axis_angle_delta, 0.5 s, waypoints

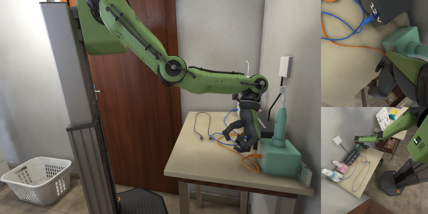R 409 -405 73, -84 0 -54, 50 -40 -77, 14, tips 17 27 106, 17 68 107, 7 44 74, -10 40 65. Base. Camera 76 -828 373, 22 94 -27, 96 -25 -9

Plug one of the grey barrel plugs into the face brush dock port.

position: -1.2 0.9 0.0; rotation: 0.48 0.30 0.82 49.7; gripper: 1.4; thumb: -0.1 0.0 0.0; index: 0.0 0.0 0.0; middle: 0.0 0.0 0.0; ring: 0.0 0.0 -0.1
